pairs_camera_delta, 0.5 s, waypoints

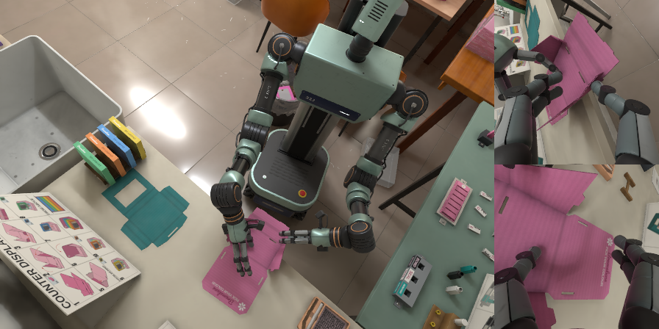R 4 289 969, 27 87 41, -15 46 -88, 104, tips 0 -61 146, 12 60 147, -12 60 147. L 132 242 1016, -86 13 49, 51 25 82, 40, tips 0 30 145, 12 -28 147, -12 -28 147. Base. Camera 1039, 12 -45 -89

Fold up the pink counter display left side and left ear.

R: position x=+0 y=+3 z=+5 rotation rx=-0.2 ry=+0.0 rz=+0.0 grip=+5 thumb thumb_x=+0 thumb_y=-5 thumb_z=-1 index index_x=+0 index_y=+0 index_z=+0 middle middle_x=+0 middle_y=+0 middle_z=+0 | L: position x=-40 y=+2 z=-7 rotation rx=+13.8 ry=+3.4 rz=-6.9 grip=-1 thumb thumb_x=+0 thumb_y=+0 thumb_z=+0 index index_x=+0 index_y=+0 index_z=+0 middle middle_x=+0 middle_y=+0 middle_z=+0 | base forward=+0 left=+0 turn_left=+0.0
